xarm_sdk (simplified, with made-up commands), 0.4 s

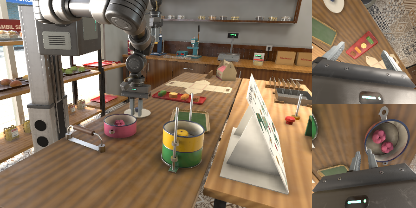R 390 -255 99, 0 0 -100, -98 19 0, 21. L 430 260 375, 0 -1 -100, -26 97 0, 110. Camera 505 -1145 436, -4 95 -31, 100 5 3
right.set_servo_cartesian([389.8, -254.6, 98.6, -179.9, -0.2, -100.8])
right.set_gripper_position(162)
left.set_servo_cartesian([429.9, 260.4, 374.7, -179.7, -0.1, -165.0])
left.set_gripper_position(850)

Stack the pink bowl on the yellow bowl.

right.set_servo_cartesian([385.1, -249.9, 93.5, -180.1, 0.0, -100.4])
left.set_servo_cartesian([429.7, 259.7, 375.1, -179.7, -0.1, -165.0])
